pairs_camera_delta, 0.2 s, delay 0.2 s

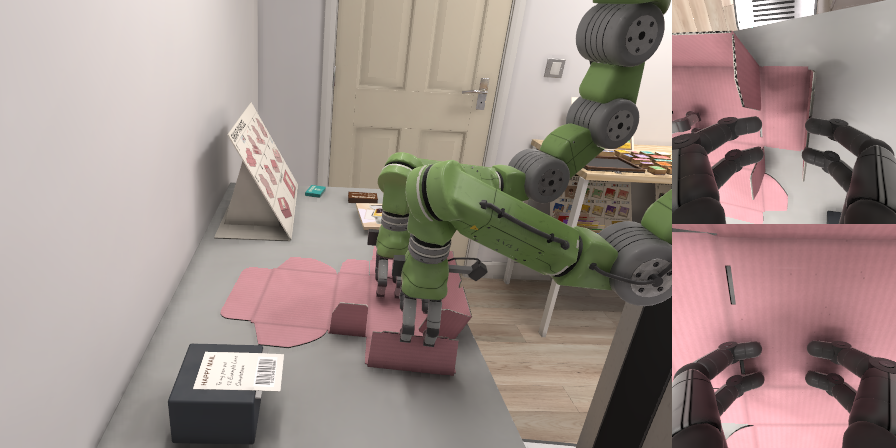R 110 140 1052, -7 92 39, -5 39 -92, 44, tips 19 -29 131, 18 31 131, -18 31 131, -18 -30 131. L 130 166 812, -4 83 55, -10 55 -83, 42, tips 18 28 131, 18 -30 130, -18 -30 131, -18 28 131. Base. Camera 543, 6 -91 -40

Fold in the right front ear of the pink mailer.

R: position x=+2 y=+14 z=+7 rotation rx=+0.2 ry=+0.3 rz=-0.4 grip=+13 thumb thumb_x=-1 thumb_y=-3 thumb_z=+1 index index_x=+0 index_y=+10 index_z=+5 middle middle_x=+0 middle_y=-1 middle_z=+0 ring ring_x=+0 ring_y=+1 ring_z=+2 | L: position x=-6 y=-36 z=+12 rotation rx=-8.9 ry=-0.8 rz=+0.2 grip=-14 thumb thumb_x=+0 thumb_y=-7 thumb_z=+0 index index_x=+0 index_y=+8 index_z=+0 middle middle_x=+0 middle_y=+8 middle_z=+0 ring ring_x=+0 ring_y=-8 ring_z=-1 | base forward=+0 left=+0 turn_left=+0.0
